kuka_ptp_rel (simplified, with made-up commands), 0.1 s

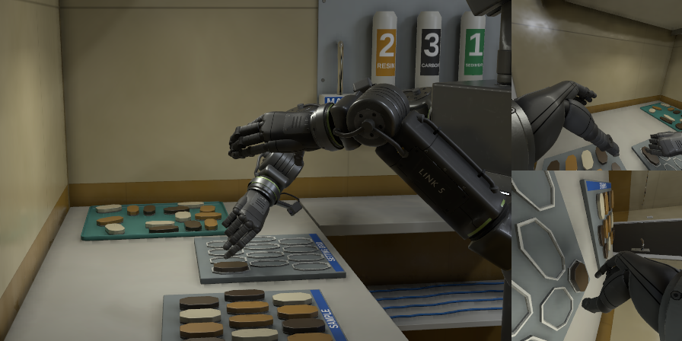R joints 63 73 -78 126 37 -40 -6, 515 -241 850, 60 -28 -75, 43 90 1, 27, tips 12 12 104, 13 67 105, 5 36 60, -9 34 52, -18 33 48. L joints 60 25 -30 96 78 -62 33, 575 10 1078, -9 -78 -62, -87 36 -33, 81, tips 13 10 103, 18 -89 104, 3 -89 105, -11 -90 102, -24 -88 86. Torso joints 620. Base. Camera 1124 960 1256, -48 -86 -19, -87 49 0

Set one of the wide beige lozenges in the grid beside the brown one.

R: PTP_REL {A1 -0.61, A2 1.99, A3 0.77, A4 1.42, A5 -1.60, A6 -2.15, A7 3.65}
R: GRIP(27.2)
R: SET_ring({ring_x 0.1, ring_y -0.1, ring_z 1.5})
